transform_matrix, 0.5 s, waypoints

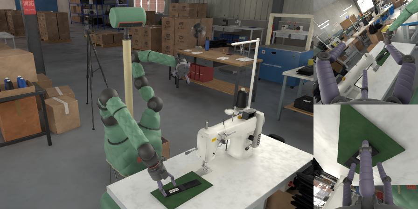R 621 -188 41, 18 37 -91, -41 -81 -41, 70. L 304 199 490, 78 -62 -7, -62 -79 -2, 102. Camera 1444 -875 913, -74 56 -37, 60 80 0
right matrix: 0.895 -0.407 0.183 0.621 -0.447 -0.814 0.372 -0.188 -0.003 -0.415 -0.910 0.041; gripper: 0.070
left matrix: 0.041 -0.619 0.785 0.304 -0.063 -0.785 -0.616 0.199 0.997 -0.025 -0.071 0.490; gripper: 0.102

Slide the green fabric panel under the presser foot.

right matrix: 0.668 -0.678 0.308 0.617 -0.744 -0.605 0.282 -0.196 -0.004 -0.417 -0.909 0.036
left matrix: 0.040 -0.618 0.785 0.304 -0.063 -0.786 -0.615 0.199 0.997 -0.025 -0.070 0.490
